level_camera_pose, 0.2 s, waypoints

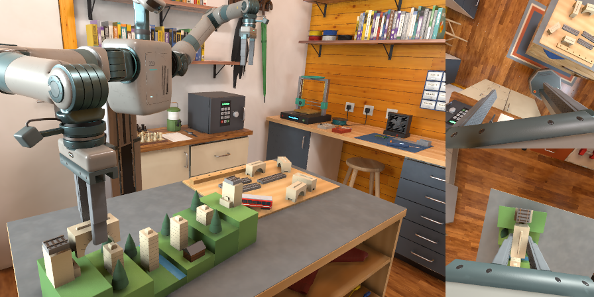R -222 317 495, 1 100 0, -70 1 71, 36. L 123 36 1611, 0 100 0, -35 0 -94, 128. Base. Camera 470, 1 29 96, 100 -4 0
R444579374501600500430501571036 L531509653500600500465500406128 B500500500

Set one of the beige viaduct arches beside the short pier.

R443581373501600500431501572025
